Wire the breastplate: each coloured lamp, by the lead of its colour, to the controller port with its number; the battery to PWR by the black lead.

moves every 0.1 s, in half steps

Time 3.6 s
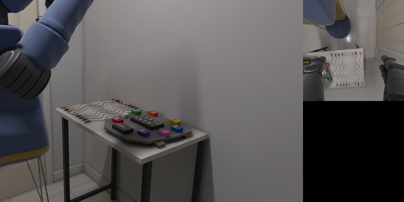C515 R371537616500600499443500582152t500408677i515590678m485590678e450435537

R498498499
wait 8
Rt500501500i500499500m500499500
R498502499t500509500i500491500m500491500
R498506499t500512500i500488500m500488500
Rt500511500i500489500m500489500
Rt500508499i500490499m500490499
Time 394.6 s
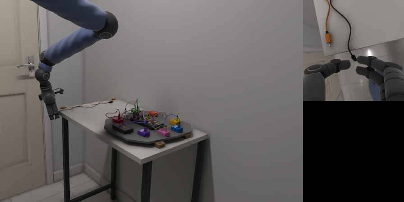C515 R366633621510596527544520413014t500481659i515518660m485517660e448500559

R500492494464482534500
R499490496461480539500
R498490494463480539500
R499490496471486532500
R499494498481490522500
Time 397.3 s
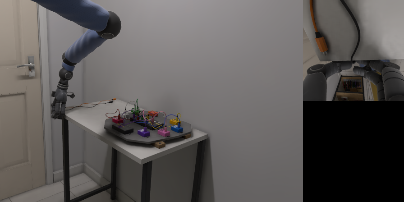C515 R367635621475596492555508417004t500485659i515514660m485509660e452500556

Rt500510495i500492497m500496497
Rt500515491i500487494m500492494
Rt500514491i500486493m500491494
Rt500512493i500484492m500493496
hold
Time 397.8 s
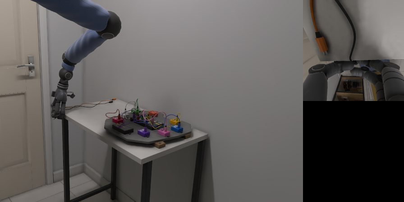C515 R367635621475597492555508417000t500490656i515514660m485502655e452500556

Ri500483491
Rt500511494
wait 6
Rt500511494i500482490m500496498
hold
hold
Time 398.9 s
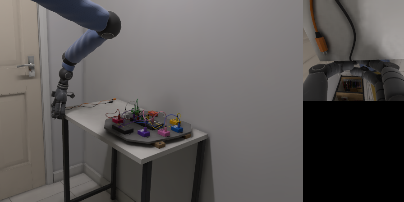C515 R367635621475597492555508417000t500490657i515514660m485502656e452500556

hold
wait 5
Rt500511495i500482489
hold
hold
hold
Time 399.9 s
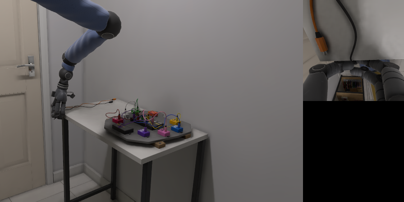C515 R367635621475597492555508417000t500490657i515514660m485502656e452500556

R497476497
R495450495
R495414495
R492388494
R491368496
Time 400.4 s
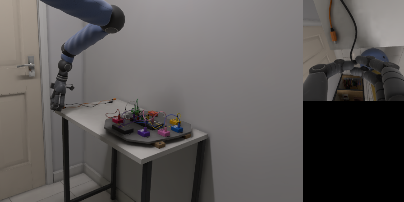C515 R366623621475597493555508417000t500490657i515514661m485502656e456492555

R490362494498502499500e522422505
R491362496496512499500e523422500
R493362498494522500500t500510495i500481488
R492368492492534500500
R488368485492542500500
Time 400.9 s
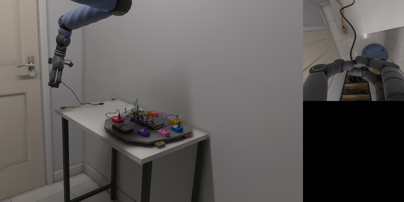C515 R365589620475597494546506411000t500490657i515514660m485502656e463473553

R485372475490548501500
R483376467488552501500e525448479
R480380464488554501500e524450479
R477382460488556501500e522448480
R478386456486558502500e522426480
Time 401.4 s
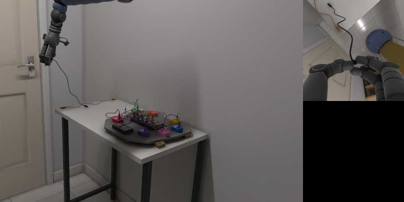C515 R361554612473596499497498400000t500490657i515514660m485502656e470460547

R482388453486560504500e520414474
R485392450485560504500e524402465
R493406442485560504500e528424456
R510422429485560506500e544456431
R531436420485562506500t500509496i500480487
